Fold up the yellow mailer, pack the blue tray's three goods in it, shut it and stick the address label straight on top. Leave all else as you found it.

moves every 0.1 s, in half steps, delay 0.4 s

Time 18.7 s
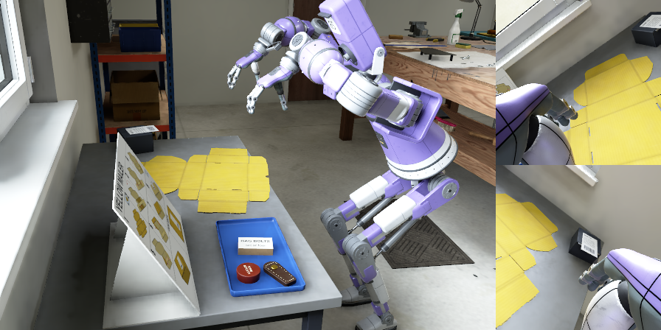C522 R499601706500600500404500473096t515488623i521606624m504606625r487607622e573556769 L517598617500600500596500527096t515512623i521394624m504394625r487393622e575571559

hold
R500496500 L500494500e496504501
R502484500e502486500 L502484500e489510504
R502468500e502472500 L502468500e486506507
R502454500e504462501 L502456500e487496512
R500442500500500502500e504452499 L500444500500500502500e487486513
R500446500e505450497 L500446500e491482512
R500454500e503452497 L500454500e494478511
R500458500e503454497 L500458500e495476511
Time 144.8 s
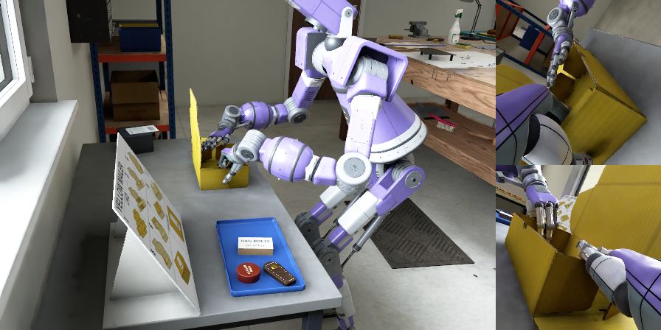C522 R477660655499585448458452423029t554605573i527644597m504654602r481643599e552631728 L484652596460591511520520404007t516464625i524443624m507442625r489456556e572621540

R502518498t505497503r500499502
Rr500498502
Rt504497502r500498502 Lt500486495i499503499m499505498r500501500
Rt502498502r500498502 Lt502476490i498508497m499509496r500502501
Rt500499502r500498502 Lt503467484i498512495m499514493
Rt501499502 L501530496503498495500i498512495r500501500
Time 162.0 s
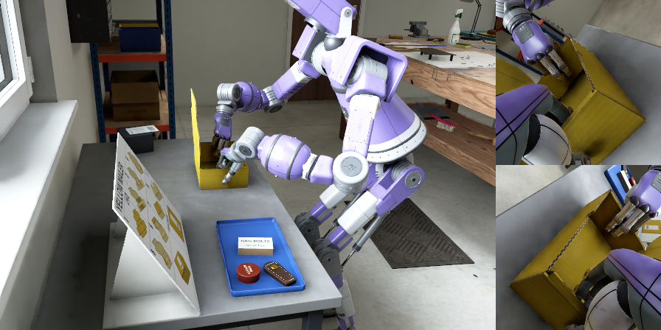C522 R474650651463592509518516403017t514530623i523563624m506561622r490543556e526620726 L484652596463593507520515403005t514463624i523443624m506442625r489456556e571621540

R499506504478500495500t505523491m500493497
R499506506481500494500i499489496
R499506506481500494500t505521492
R499506506479498493500t505523492i498484495m499487495 Lt503489496m500505497
R499504506479500495500i498483495m499486494
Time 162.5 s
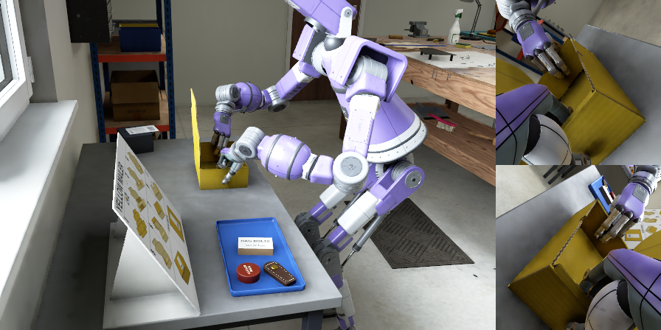C522 R474650652466594492519499402014t514534622i523564624m506562622r490543556e530620730 L484652596463593507520515403005t514463624i523443624m506442625r489456556e571621540

R499504506480500496500
R497506505480500496500
R497508505480500496500t506519493m500484492
R497508505482500496500
R497512503489500496500i496482493m499483491
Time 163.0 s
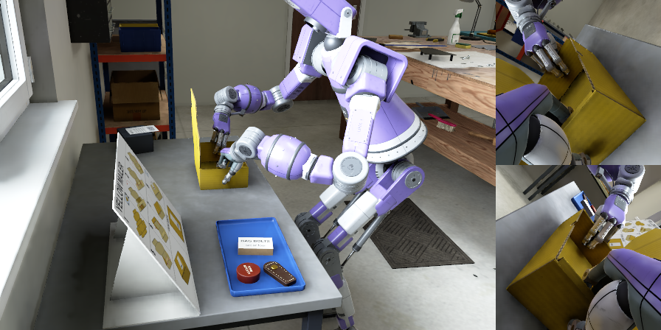C522 R474650653469592476518481403011t513537621i524564625m506563624r490543556e535621733 L484652596463593507520515403005t515463624i523443624m506442625r489456556e571621540

R499516504493500496500
R500520502t507516494m498482490
R498524502
R498528500500500498500
R498530500504500499500t505521491i498484494m499487495
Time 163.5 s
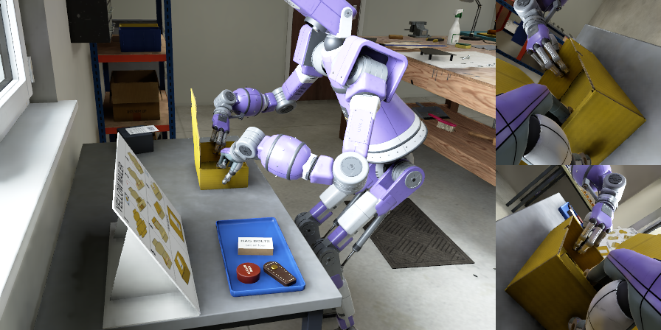C522 R473651653472589465518469407010t513539621i524564625m507564624r490543556e539622734 L484652596463592507520515403005t515463624i523443624m506442625r489456556e571621540

R498534500
R498538500507500497500
R498540500507500495500
R498542498507500495500
hold
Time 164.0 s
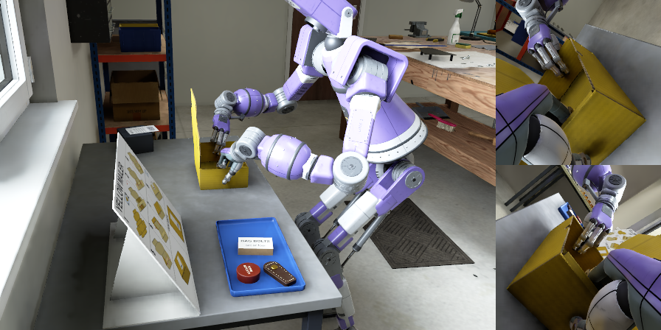C522 R473651653470589465518469407009t513541620i523564625m507565624r490543556e539623734 L484652596463592507520515403005t515463624i523443624m506442625r489456556e571621540

hold
R500544498t505517494i498485495m499488495
R502544498t505512496i499487496m499490496r500500499
R502544498508498493500t504509497i499489496m499492496
R503544497510498494500t504507498i499490497m500493497
R503546497510500494500t504506499i498491497m500493498
R505548497510500494500t503505499m500494498
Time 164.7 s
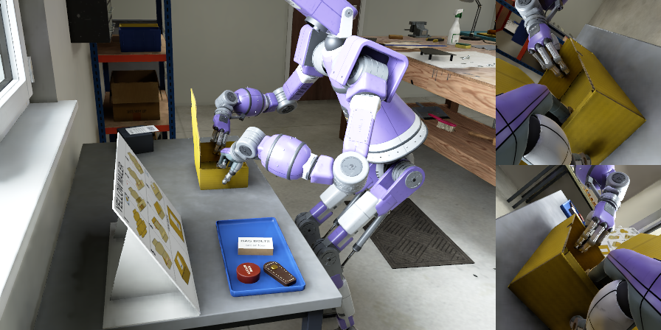C522 R473651653468589466518471406009t513541620i523564625m506565624r490544556e539622734 L484652596463592507520515403005t515463624i523443624m506442625r489456556e571621541

R505550497510498494500t503504500i498492498
R504550499510498494500m499495499
R504552499510498494500
R504550499510500492500t503504499i500497499
Rt503506498i500497499m500498499
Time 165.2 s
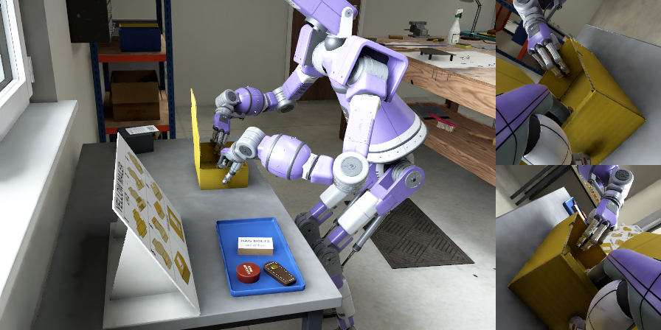C522 R473651653468589469518474405010t513540620i524564625m507565624r490544555e539622734 L484652596463592507520515403005t515463624i523443624m506442625r489456556e571621540

hold
Rt503507499
Rm500498500
L496502499500500500500
hold
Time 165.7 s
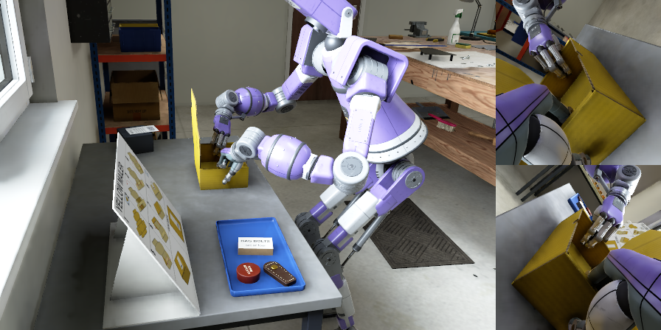C522 R473652653467590473519478404006t513539622i523558624m506561623r490544556e538622734 L484652596463592507520515403005t515463624i523443624m506442625r489456556e571621540

Rt503506498
Lt501490497m499505498
Rt503505498 Lt501492498
R504540501t501502500i500499500m500499500 L498506502500500498500t501496499i500501499m500502499
R504536501t500500501i500501500m500501500 L500510502t501500500i500499500m501500500
R504530501t500499500 L500510502502500498500t500501500m501499500
R502524500t500499500i500502500m500502500 Lt500501500i500498501m500498500
R502516500t500498500i500503500m500503500 L500508502t500502500i500497500m500497500
R502508500t500495500i500505500m500505500r500500501 L500504502t500505500i500495500m500495500r500500501
R502480500t502489501i500507501m500506501r500498505 L500470502t501512499i500489500m500490500r500502504
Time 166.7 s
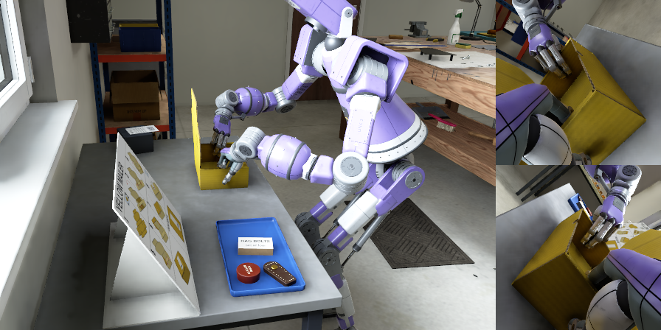C522 R473652653467590473518478404007t513538622i523559624m506560624r490544556e538622734 L484652596463593507520515403006t515463624i524443624m506442625r490456556e571621540

R502446500i501507501m500505501r500497508 L500428500t501517500i500484501m500485501r500503508
R498414508t502492501m500504501r500497508 L505406487500490498500t500518500i500481501m500483500r500501506
R500406520503504497500t501496501 L512412472501476496500t500513500i500488500m500487500r500501505
R497432551504510493500r500499503 L518444457503462495500i500494500r500501503
R493466580505518487500i500501500 L520472445506452493500t500503500r500501503
